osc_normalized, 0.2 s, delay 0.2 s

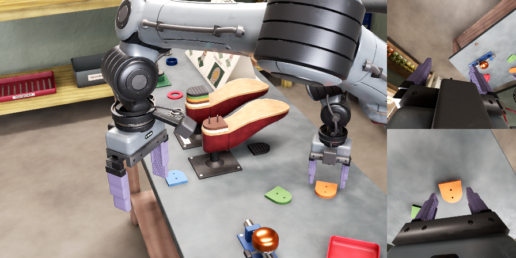R 243 -84 37, 1 0 -100, -97 -25 -1, 69. L 385 484 338, 0 0 -100, 0 -100 0, 94. Base. Camera -83 1016 866, 48 -71 -51, -84 -54 -4

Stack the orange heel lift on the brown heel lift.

[0.000, -0.002, -0.045, 0.000, 0.000, 0.000, -0.47, 0.000, 0.000, 0.000, 0.000, 0.000, 0.000, -1.00, 0.000, 0.000, 0.000]
